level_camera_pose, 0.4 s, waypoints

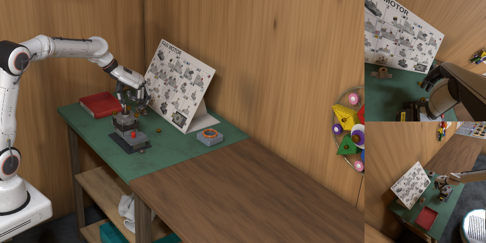R -188 1085 2051, 1 100 0, 100 -1 7, 41, tips 24 33 178, 34 95 178, 9 95 178, -14 57 94, -31 55 84. Camera 1217, 1 49 87, 100 -2 0
R453771763501600500600499507041t500500500i500500500m500500500r500500500l500500500

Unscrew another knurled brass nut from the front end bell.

R448771760504600500600496507035t496506499i501500500r500500499
